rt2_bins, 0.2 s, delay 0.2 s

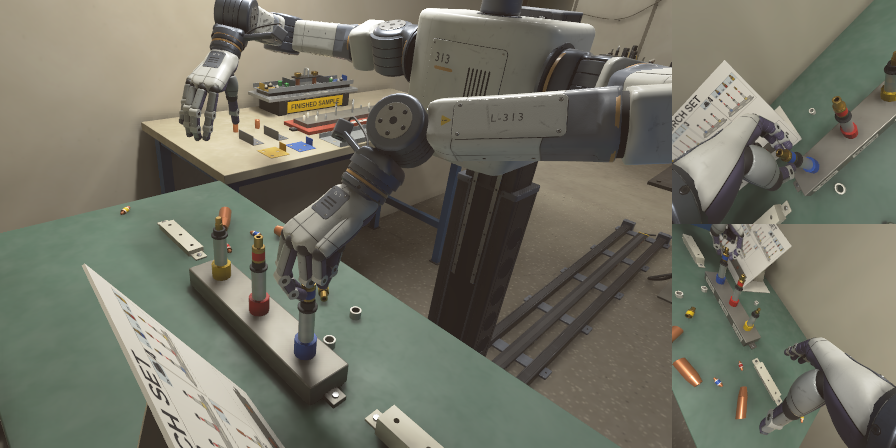R 465 -302 231, 0 0 -100, 86 50 0, 96, tips 15 -12 123, 21 106 124, 4 106 125, -13 107 122, -28 104 102. L 573 126 154, -1 0 -100, -98 17 0, 19, tips 15 -30 124, 24 -64 125, 6 -64 125, -10 -40 63, -22 -40 56. Base. Camera 879 488 502, -60 -64 -48, -75 66 7

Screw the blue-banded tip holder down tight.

0 128 128 128 128 128 128 0 128 128 128 128 128 128 128 128 128 128 128 128 128 128 128 128 128 128 127 129 210 201 128 129 129 128 128 128 128 128 128 128 128 128 129 128 130 128 128 128
